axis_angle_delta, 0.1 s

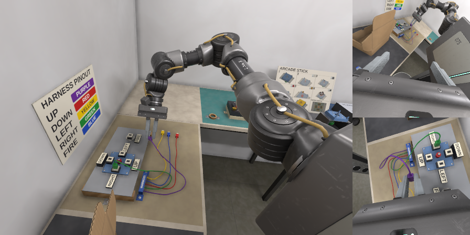R 222 -591 959, 29 48 -83, 85 -53 -1, 15. L 344 79 1181, -23 -87 -44, -95 10 30, 110. Base. Camera 390 -134 1418, -42 -69 -60, -89 45 10

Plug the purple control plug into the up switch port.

right position: 4.7 0.8 0.0; rotation: 0.85 -0.52 0.00 10.3; gripper: 0.0
left position: 0.0 0.0 0.0
base: 0.0 0.0 0.0
